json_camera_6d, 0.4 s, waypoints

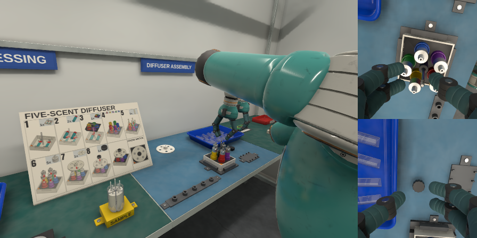R 324 45 975, -6 96 28, 72 24 -65, 29, tips 0 -24 146, 12 22 147, -12 22 147. L 204 75 817, -12 94 32, 71 31 -64, 29, tips 0 23 146, 12 -24 147, -12 -22 147. Base. Camera 436, 5 -96 -28
{"right": {"position": [0.324, 0.045, 0.975], "rotation": [0.688, -0.168, 0.706, 0.723, 0.237, -0.649], "gripper": 0.029, "thumb": [0.000, -0.024, 0.146], "index": [0.012, 0.022, 0.147], "middle": [-0.012, 0.022, 0.147]}, "left": {"position": [0.204, 0.075, 0.817], "rotation": [0.697, -0.146, 0.702, 0.707, 0.308, -0.637], "gripper": 0.029, "thumb": [0.000, 0.023, 0.146], "index": [0.012, -0.024, 0.147], "middle": [-0.012, -0.022, 0.147]}, "base": [0.000, 0.000, 0.000]}

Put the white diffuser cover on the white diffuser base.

{"right": {"position": [0.323, 0.045, 0.974], "rotation": [0.688, -0.169, 0.706, 0.723, 0.236, -0.649], "gripper": 0.029, "thumb": [0.000, -0.024, 0.146], "index": [0.012, 0.022, 0.147], "middle": [-0.012, 0.022, 0.147]}, "left": {"position": [0.115, 0.073, 0.775], "rotation": [0.698, -0.141, 0.702, 0.706, 0.302, -0.641], "gripper": 0.029, "thumb": [0.000, 0.023, 0.146], "index": [0.012, -0.023, 0.146], "middle": [-0.012, -0.023, 0.146]}, "base": [0.001, 0.000, 0.000]}
